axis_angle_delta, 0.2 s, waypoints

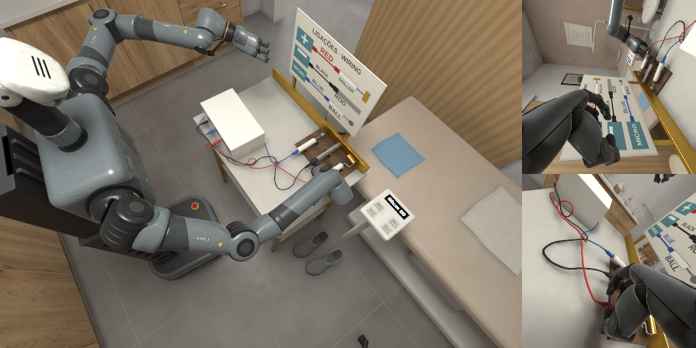R 686 -246 850, 18 3 -98, 20 98 7, 10, tips 17 28 108, 26 65 109, 6 44 75, -13 40 67. L 676 214 1117, 74 7 -67, -27 94 -21, 14, tips 18 -25 107, 26 -67 109, 6 -43 75, -13 -40 67. Base. Camera 292 -487 1827, 19 35 -92, 88 -47 0

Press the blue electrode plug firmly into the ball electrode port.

right position: -0.1 1.7 2.5; rotation: 0.23 -0.92 0.33 3.1; gripper: 1.0; thumb: 0.0 0.0 0.0; index: 0.1 0.1 0.0; middle: 0.0 0.0 0.0; ring: 0.0 0.0 0.0
left position: 0.0 0.0 0.0; gripper: 1.4; thumb: 0.0 0.0 0.0; index: 0.1 0.0 0.0; middle: 0.0 0.0 -0.1; ring: 0.0 0.0 0.0
